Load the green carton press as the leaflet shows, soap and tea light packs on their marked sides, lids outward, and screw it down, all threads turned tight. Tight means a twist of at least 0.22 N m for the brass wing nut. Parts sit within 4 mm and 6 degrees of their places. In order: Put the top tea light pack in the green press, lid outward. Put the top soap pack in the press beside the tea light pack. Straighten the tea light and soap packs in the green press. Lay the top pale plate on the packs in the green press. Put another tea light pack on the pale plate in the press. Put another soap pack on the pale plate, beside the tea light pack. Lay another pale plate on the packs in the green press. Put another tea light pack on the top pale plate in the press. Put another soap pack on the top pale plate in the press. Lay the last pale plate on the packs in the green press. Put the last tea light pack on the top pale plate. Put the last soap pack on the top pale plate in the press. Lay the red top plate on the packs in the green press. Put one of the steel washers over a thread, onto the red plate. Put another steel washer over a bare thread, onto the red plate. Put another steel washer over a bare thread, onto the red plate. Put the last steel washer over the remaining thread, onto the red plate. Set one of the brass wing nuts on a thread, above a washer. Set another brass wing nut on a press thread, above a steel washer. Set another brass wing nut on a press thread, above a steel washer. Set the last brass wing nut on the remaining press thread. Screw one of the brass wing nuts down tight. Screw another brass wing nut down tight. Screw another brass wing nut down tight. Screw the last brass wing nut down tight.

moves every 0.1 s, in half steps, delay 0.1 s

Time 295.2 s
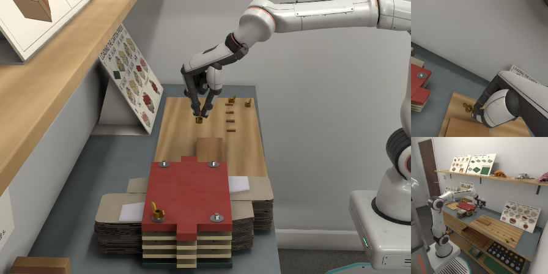C525 R494642597494600503404494528000t521552677i524572678m509564592r485560581l469559574e635579593

R452498407498490500500
R451500405498490500500
R454504407499492502500
R455510412497492503500
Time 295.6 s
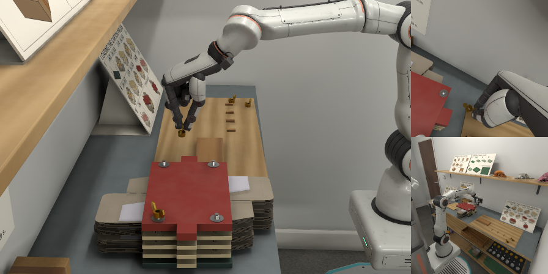C525 R485642578494600503403494522000t521552677i524572678m509564592r485560581l469559574e626580591

R467520434497494503500
R480528462499496502500
R492518484
R500504498
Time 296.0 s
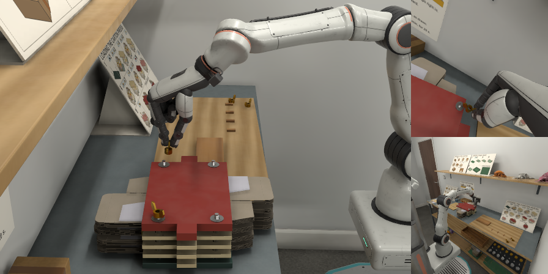C525 R478648565494600502402494518000t521552677i524572678m509564592r485560581l469559574e617582587

hold
hold
R503500503498500500500
hold
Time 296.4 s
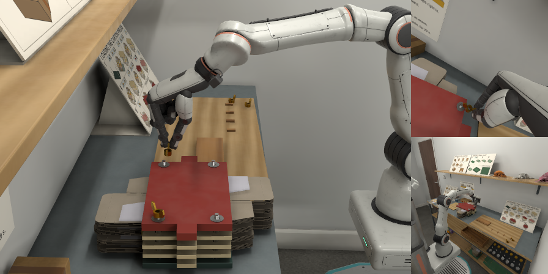C525 R478647565493600502402493518000t521552677i524572678m509564592r485560581l469559574e617582587

R497498495498500499500
R489500482494500493500
R488504476494500491500
R492508484495500495500
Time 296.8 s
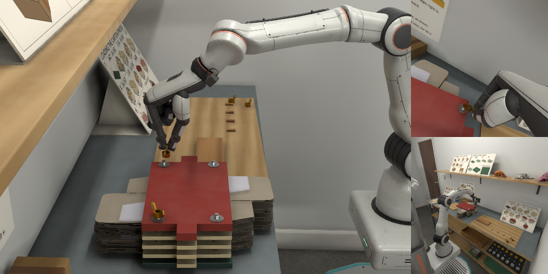C525 R476648562497600498402498518000t521552677i524572678m509564592r485560581l469559574e613584586

R499506494
R500504500
R502500501498502500500
R502500501500504500500
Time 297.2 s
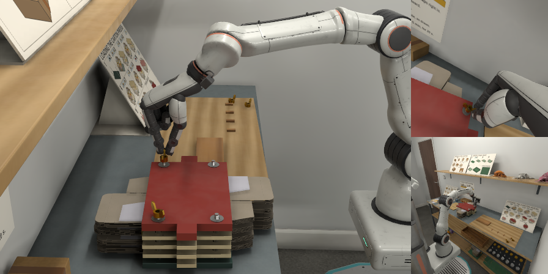C525 R476650561498600497402499519000t521552677i524572678m509564592r485560581l469559574e612584586

R502498501500504500500
R502498501500504500500
R502498501
R504498499500504500500
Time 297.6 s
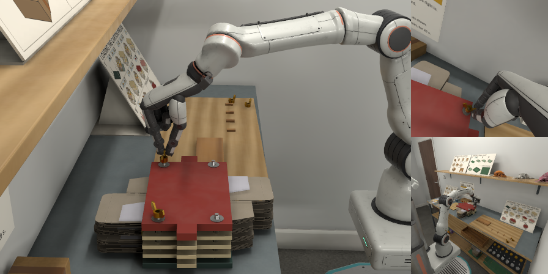C525 R476650561498600497402499522000t521552677i524572678m509564592r485560581l469559574e612584586

R504498501500504500500
R502498501500504500500
R502498501
R502498501500504500500
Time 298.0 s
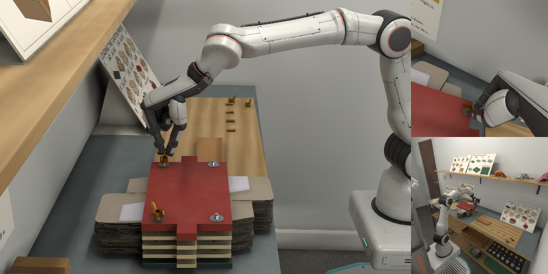C525 R476650561498600497403499524000t521552677i524572678m509564592r485560581l469559574e612584585

hold
R504498501500504500500
R504498501500504500500
R502498501500504500500
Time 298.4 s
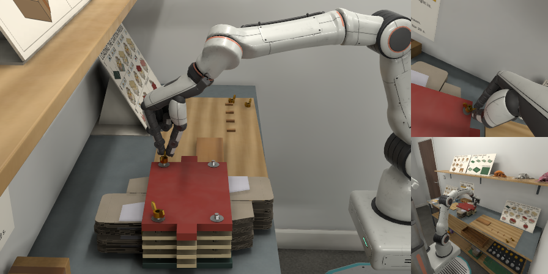C525 R476650561498600497404499527000t521552677i524572678m509564592r485560581l469559574e611584585

hold
R502498501500504500500
hold
R504500501500504500500
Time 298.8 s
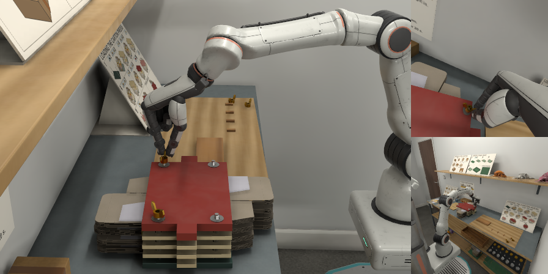C525 R476650561498600497405499530000t521552677i524572678m509564592r485560581l469559574e611584585

R504500501500504500500
R502498501500504500500
R502498501
R502498501500504500500
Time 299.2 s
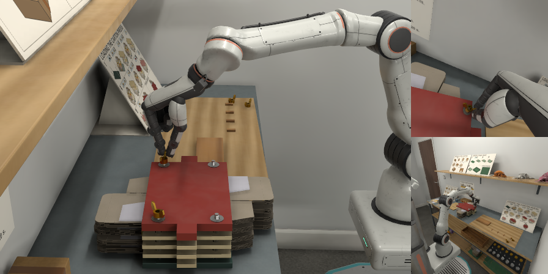C525 R476651561498600497405499533000t521552677i524573678m509564592r485560581l469559574e611584585

hold
R504498501500504500500
hold
R504500501500504500500
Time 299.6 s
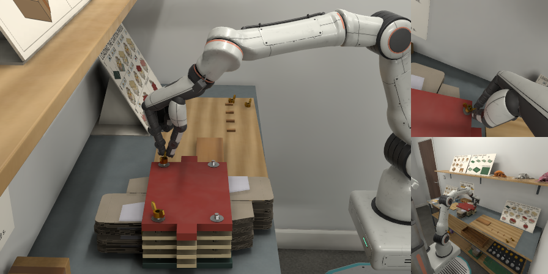C525 R477651561498600497406499535000t521553677i524573678m509564592r485560581l469559574e611585584

R502500501500504500500
R502500501500504500500
hold
R502500501500504500500
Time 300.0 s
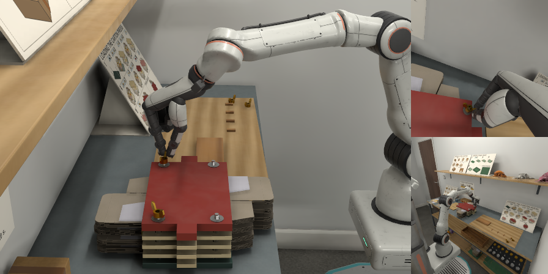C525 R477651561497600497408499538000t521553677i524573678m509564592r485560581l469559574e611585584

hold
R504500501500504500500
R504500501500504500500
R504502501500504500500
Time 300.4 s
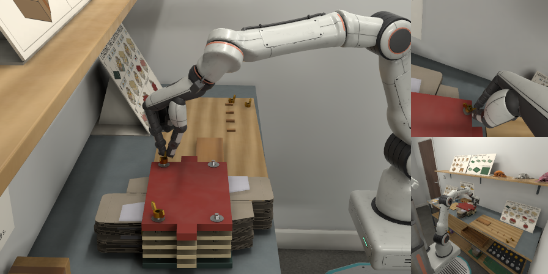C525 R477651561497600497409498541000t521553677i524573678m509564592r485560581l469559574e611585584

hold
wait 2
Rt501505499i500499500
Rt501500500i500501500
Rt500499500i500501500
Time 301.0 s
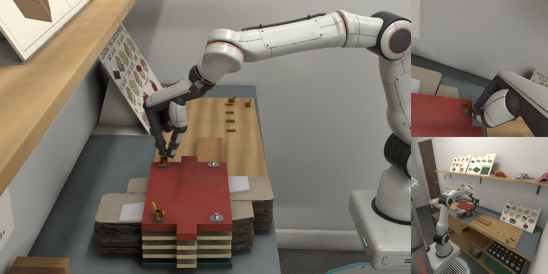C525 R477651561497600497409498542000t521553677i523574679m509564592r485560581l469559574e611585584

Rt500498500i500501501
R502500501t500498500i499503501
Rt500498500i499504501
Rt500493499i498513501m500499505r500498503l500499502
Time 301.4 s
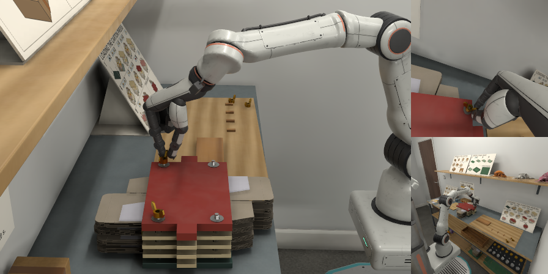C525 R477651561497600498409499542000t521549678i523576679m509564592r485560581l469559574e611585584

Rt500489499i498514500m500499508r501496505l499500504
Rt500486499i498516499m500498506r500498509l501497507
Rt500486500i499518500m500498506l501499504
Rt500492500i500510499m500499505r500501505l501500502
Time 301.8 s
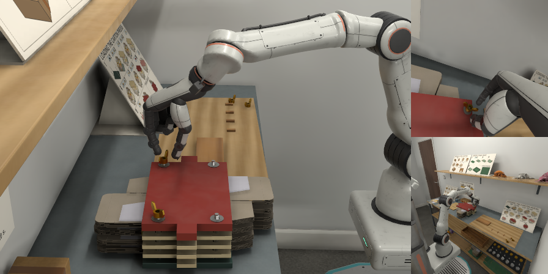C525 R477651561497600498409499542019t521537677i521591679m509562599r486557589l469557580e611585584

Rt500498500m500500503r500500503l500500502
Rt500502500m500501503
Rr500500502
Rl501499502
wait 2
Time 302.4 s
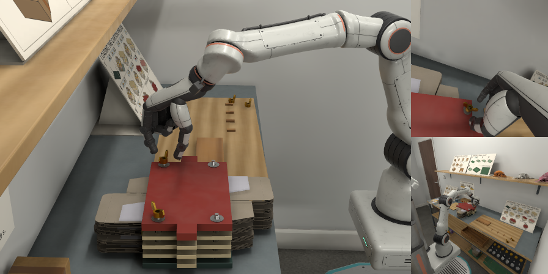C525 R477651561497600498409499542026t521533677i522599678m509562605r486557594l470556584e611585584

R502496501
R502486501
R502470501
R502460501
R502460501
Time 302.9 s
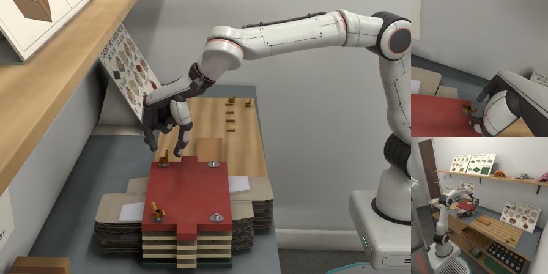C525 R477647561497600498409498542026t521534677i522599678m509562605r486557594l470556584e611585584

R502472501
hold
R500496502
hold
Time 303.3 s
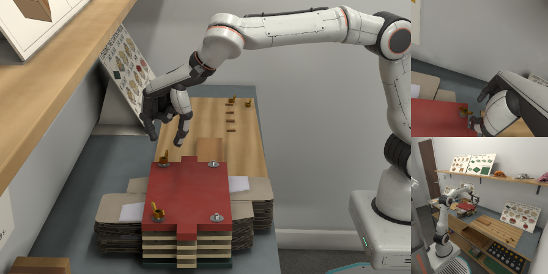C525 R477643561497600498409499542026t521534677i522599678m509562605r486557594l470556584e610585584

hold
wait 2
R505498503
hold
hold
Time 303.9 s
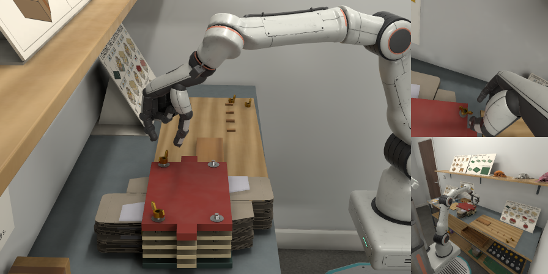C525 R477642561497600498409499542026t521534677i522599678m509562605r486557594l470556584e611585584

hold
R513498528
R524498556
R532496578500502500500
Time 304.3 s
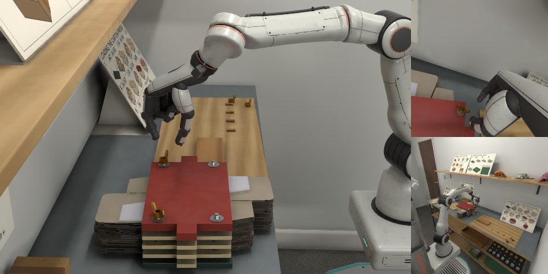C525 R480642567497600498409498542026t521534677i522599678m509562605r486557594l470556584e614583586

R538498592
R542498599500502502500
R542498601
R541498597502502500500
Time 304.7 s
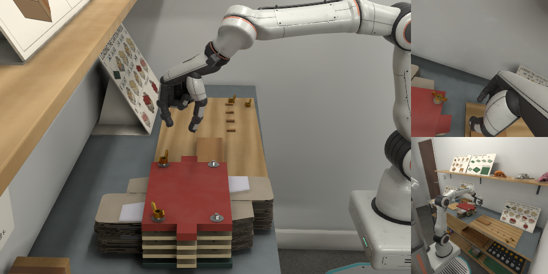C525 R487642585496600498410498543026t521534677i522599678m509562605r486557594l470556584e623581590

R542498599
R541498597502502500500
R541498597504504501500
R542500599
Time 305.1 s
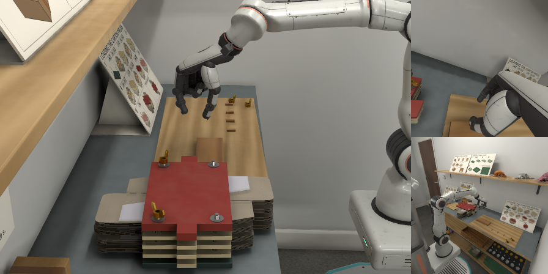C525 R497643609496600499410497544026t521534677i522599678m509562605r486557594l470556584e635579594

R541500597
R539498597502502500500
R542498599
R542500599502502500500
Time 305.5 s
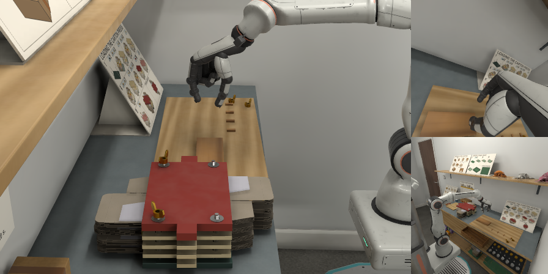C525 R505643631496600499411497545026t521534677i522599678m509562605r486557594l470556584e640579593

R542500599504502501500
R539498597
R539498597502504500500
R540500599502504500500
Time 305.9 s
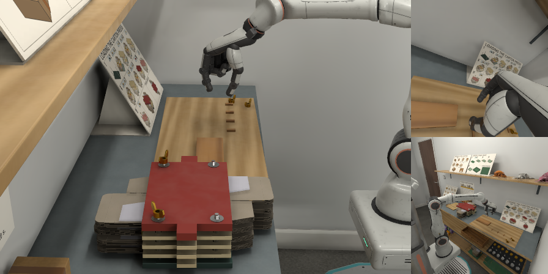C525 R514643653495600500411496546026t521534677i522599678m509562605r486557594l470556584e641579594

R542500599
R541500597504502501500
R541500597
R541498597
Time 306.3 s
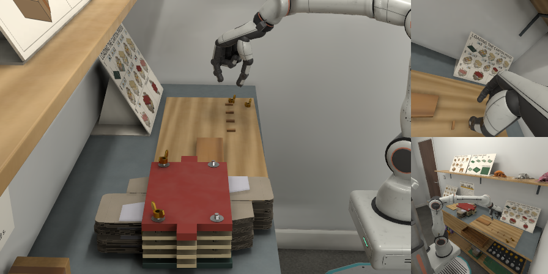C525 R523643674495600501412495547026t521534677i522599678m509562605r486557594l470556584e638579596

R542500599502502500500
R539504595502504500500
R538510593
R538526592504502501500
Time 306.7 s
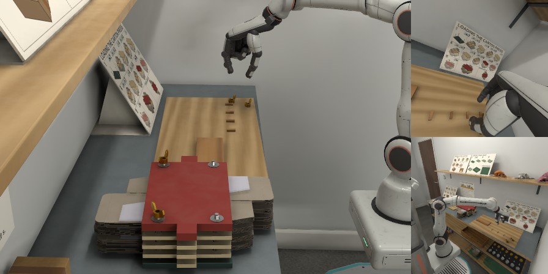C525 R532644696495600501413495548026t521534677i522599678m509562605r486557594l470556584e633580604

R536544584
R531562573
R526576563
R523584558502502500500
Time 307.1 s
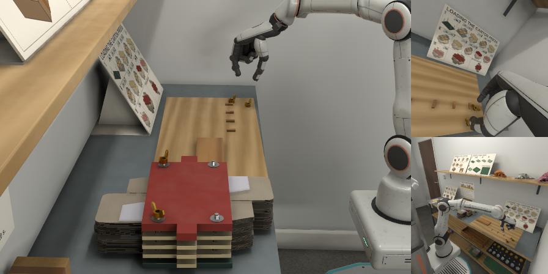C525 R539657713494600502413494548026t521534677i522599678m509562605r486557594l470556584e629582613

R522580552
R519566541
R513546528
R507522513
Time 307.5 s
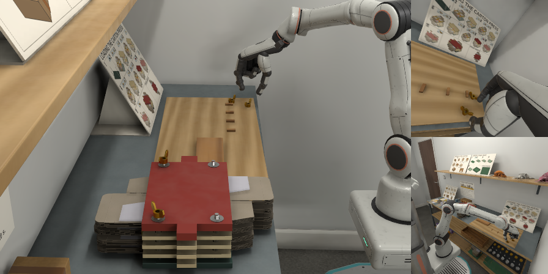C525 R543672723495600502413494549026t521534677i522599678m509562605r486557594l470556584e626585622

hold
R499498496
hold
hold
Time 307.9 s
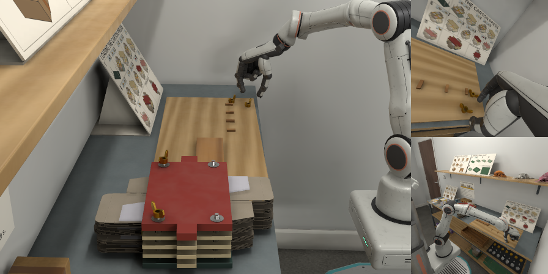C525 R543673723494600503413494549026t521534677i522599678m509562605r486557594l470556584e626585622

hold
R499498496
hold
R499498496
hold
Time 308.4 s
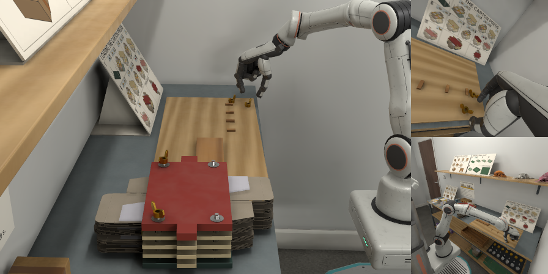C525 R542673723495600503413494549026t521534677i522599678m509562605r486557594l470556584e626585621

hold
hold
R501508498500502502500t500505500i500495500
R501518498
R501522498t500505500i500495500
